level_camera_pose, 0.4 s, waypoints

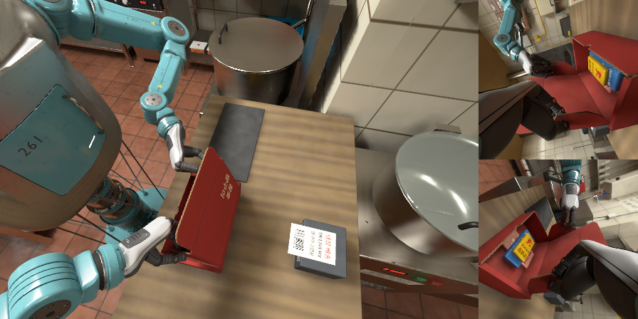R -116 481 74, 53 84 -13, 43 -13 90, 0, tips 14 30 123, 21 42 122, 4 46 124. L -74 479 261, 89 39 -24, 15 23 96, 0, tips 15 -30 124, 22 -42 122, 3 -46 125. Camera 649, 0 85 52, 100 1 0
R471620268553584487543487590000t500500500i500500500m500500500 L482620315589539476515523596000t500500500i500500500m500500500

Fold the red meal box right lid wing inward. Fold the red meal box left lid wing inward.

R467625270566574484540484590000t503519494i499492496m501495497 L477625316596516476520524595000t504482495i498507497m502506496
